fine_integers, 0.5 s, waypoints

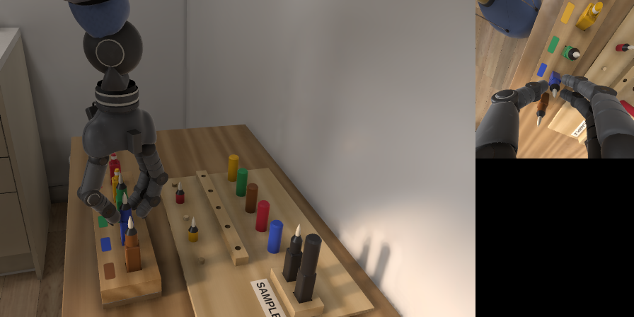R 611 -80 113, 0 0 -100, 79 61 0, 22, tips 0 -23 177, 15 21 178, -15 21 178. Camera 718 -651 517, 11 87 -47, 99 -9 6
61134,-8037,11261,-13798,-28174,18,2206,0,-2326,17684,1517,2121,17759,-1517,2138,17757

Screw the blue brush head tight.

61158,-8079,11237,332,-31397,-24,2321,0,-2342,17695,1517,2222,17824,-1517,2169,17821
